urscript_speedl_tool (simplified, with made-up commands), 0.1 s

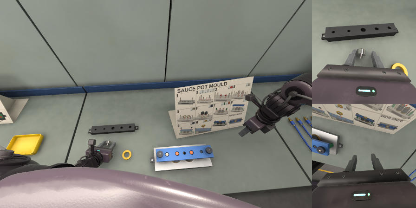R 407 550 245, 0 100 0, 88 0 47, 44. L -257 703 238, 11 67 73, 99 0 -14, 46. Base. Camera 1583, 0 81 58, 100 0 0

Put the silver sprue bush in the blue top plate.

right: speedl(in_tool([0.000, 0.000, 0.000, 0.00, 0.00, 0.00]), a=5)
right: rq_move(153)
left: speedl(in_tool([0.019, 0.000, -0.010, -0.02, -0.84, 0.02]), a=5)
left: rq_move(148)
set_base([0.000, 0.000, 0.00])
